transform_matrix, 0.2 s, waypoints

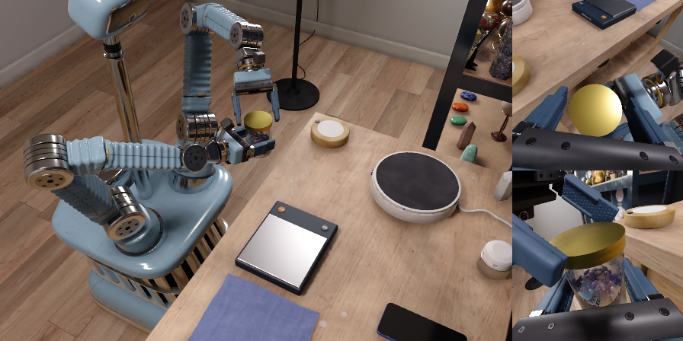R 356 79 861, 45 88 -18, 89 -45 3, 70. L 350 69 929, 48 -64 -60, -82 -58 -4, 88. Camera 804 -837 1743, -32 63 -70, 89 46 1
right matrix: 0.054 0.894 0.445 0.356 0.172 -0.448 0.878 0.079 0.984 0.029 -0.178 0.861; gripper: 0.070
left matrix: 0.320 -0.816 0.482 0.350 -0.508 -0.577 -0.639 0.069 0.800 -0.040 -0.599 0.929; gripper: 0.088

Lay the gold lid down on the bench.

right matrix: 0.073 0.894 0.442 0.355 0.157 -0.447 0.880 0.080 0.985 0.005 -0.173 0.861; gripper: 0.061
left matrix: 0.276 -0.825 0.493 0.349 -0.408 -0.565 -0.717 0.070 0.870 -0.003 -0.493 0.930
